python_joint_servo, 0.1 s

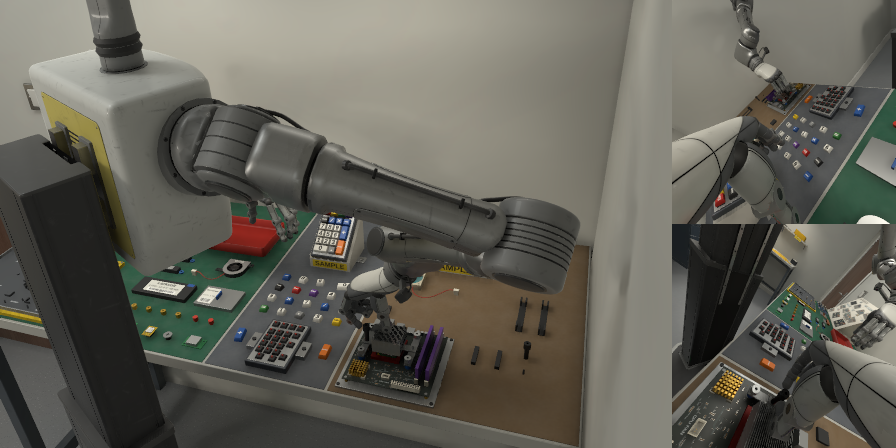R joints 46 66 -90 131 76 -36 -47, 342 -180 64, 1 1 -100, -39 92 1, 10, tips 17 32 122, 18 70 124, 7 46 80, -11 44 71. L joints 27 72 -65 139 58 -42 -11, 378 191 133, 0 0 -100, -14 99 0, 104, tips 9 10 133, 25 -112 135, 7 -113 135, -11 -113 131. Torso joints 906. Base. Camera -307 -903 880, 54 67 -51, 75 -66 -7
right.servo_j([0.802, 1.153, -1.576, 2.285, 1.327, -0.636, -0.827])
right.gripper.move(0.010)
right.move_thumb(0.017, 0.032, 0.122)
right.move_index(0.018, 0.070, 0.124)
right.move_middle(0.007, 0.046, 0.080)
right.move_ring(-0.011, 0.044, 0.071)
left.servo_j([0.472, 1.254, -1.130, 2.433, 1.007, -0.730, -0.197])
left.gripper.move(0.104)
left.move_thumb(0.009, 0.010, 0.133)
left.move_index(0.025, -0.112, 0.135)
left.move_middle(0.007, -0.113, 0.135)
left.move_ring(-0.011, -0.113, 0.131)
torso.move(0.906)
base.move(0.000, 0.000, 0.000)

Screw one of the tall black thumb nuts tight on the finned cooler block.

right.servo_j([0.973, 1.020, -1.620, 2.183, 1.673, -0.916, -1.367])
right.move_index(0.018, 0.069, 0.124)
right.move_middle(0.007, 0.047, 0.080)
right.move_ring(-0.011, 0.043, 0.070)
left.servo_j([0.470, 1.255, -1.129, 2.434, 1.005, -0.728, -0.197])
